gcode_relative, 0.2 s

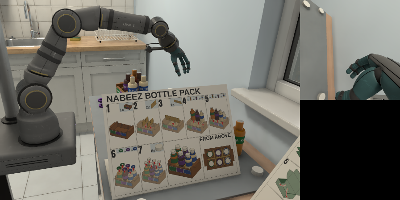R 620 50 260, 21 -28 -94, 80 60 0, 42, tips 12 12 105, 18 67 106, 3 66 106. Base. Camera 219 -835 540, 26 88 -39, 96 -28 2

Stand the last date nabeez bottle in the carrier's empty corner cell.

G91 G1 X27.5 Y-45.9 Z11.1 A-6.0 B-4.0 C-4.4 S42.2
